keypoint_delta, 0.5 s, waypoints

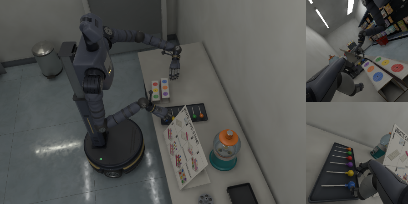R -2 1633 1193, 24 96 13, 93 -19 -31, 36, tips 15 22 124, 24 73 125, 6 72 125, -10 40 66, -21 39 59. L 51 1590 1519, -9 85 -51, 14 52 84, 26, tips 15 -26 125, 21 -67 126, 4 -67 125, -13 -68 122, -28 -70 109. Base. Camera 2453, -4 78 63, 100 6 0

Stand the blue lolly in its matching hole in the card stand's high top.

R500536501505499498497500500t500501500i499499500m500499500r500500500l500500500 L500500500t499500500m500500500r500500500l500500500
